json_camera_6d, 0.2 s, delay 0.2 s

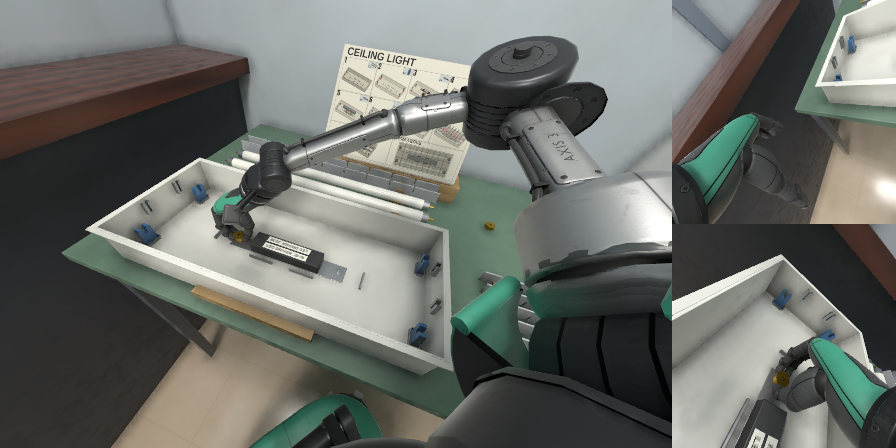R -219 25 510, -8 70 71, -95 -27 15, 17, tips 16 32 124, 23 63 126, 6 65 125, -10 40 59, -21 40 53. L -468 101 238, -9 69 72, 52 65 -56, 96, tips 15 12 123, 21 -106 124, 4 -106 125, -13 -107 122, -28 -104 102. Base. Head -32 37. Camera 426, 10 -69 -72
{"right": {"position": [-0.219, 0.025, 0.510], "rotation": [-0.295, 0.665, -0.686, -0.952, -0.267, 0.150], "gripper": 0.017, "thumb": [0.016, 0.032, 0.124], "index": [0.023, 0.063, 0.126], "middle": [0.006, 0.065, 0.125], "ring": [-0.010, 0.040, 0.059], "little": [-0.021, 0.040, 0.053]}, "left": {"position": [-0.468, 0.101, 0.238], "rotation": [0.851, -0.317, 0.420, 0.517, 0.648, -0.559], "gripper": 0.096, "thumb": [0.015, 0.012, 0.123], "index": [0.021, -0.106, 0.124], "middle": [0.004, -0.106, 0.125], "ring": [-0.013, -0.107, 0.122], "little": [-0.028, -0.104, 0.102]}, "base": [0.000, 0.000, 0.000], "head": [-0.553, 0.647]}

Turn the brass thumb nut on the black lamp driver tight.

{"right": {"position": [-0.220, 0.024, 0.509], "rotation": [-0.827, 0.351, -0.439, -0.555, -0.629, 0.544], "gripper": 0.002, "thumb": [0.016, 0.050, 0.118], "index": [0.022, 0.052, 0.122], "middle": [0.006, 0.056, 0.121], "ring": [-0.010, 0.041, 0.057], "little": [-0.021, 0.041, 0.052]}, "left": {"position": [-0.467, 0.101, 0.238], "rotation": [0.851, -0.317, 0.420, 0.517, 0.649, -0.558], "gripper": 0.096, "thumb": [0.015, 0.012, 0.123], "index": [0.021, -0.106, 0.124], "middle": [0.004, -0.106, 0.125], "ring": [-0.013, -0.107, 0.122], "little": [-0.028, -0.104, 0.102]}, "base": [0.000, 0.000, 0.000], "head": [-0.551, 0.648]}
